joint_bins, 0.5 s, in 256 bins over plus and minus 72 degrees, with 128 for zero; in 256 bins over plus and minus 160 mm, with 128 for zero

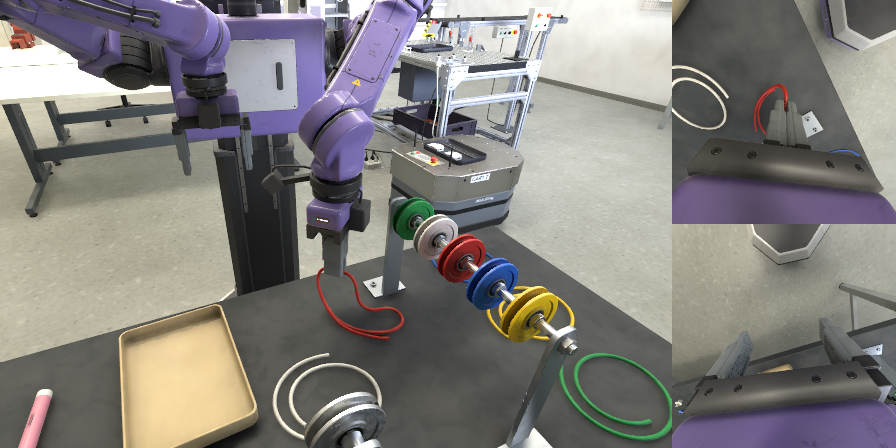R joints 131 36 66 127 93 87 -126, 349 -82 965, 0 0 -100, 0 100 0, 94. L joints 122 5 36 75 -19 -71 114, 573 77 877, 0 0 -100, -82 57 0, 4. Torso joints 685. Camera 1030 -42 1242, -82 21 -52, 25 97 1

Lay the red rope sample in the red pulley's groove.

128 128 128 128 128 128 128 255 128 123 141 103 138 81 94 0 128
